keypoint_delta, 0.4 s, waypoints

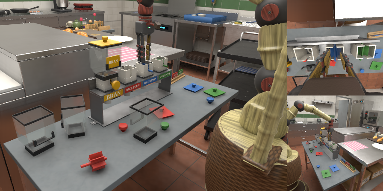R 16 316 1117, 2 100 -1, 67 0 74, 35. Base. Camera 566, 1 43 90, 100 -3 0

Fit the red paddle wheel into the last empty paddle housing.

R512484433490500510506500493 B500500500
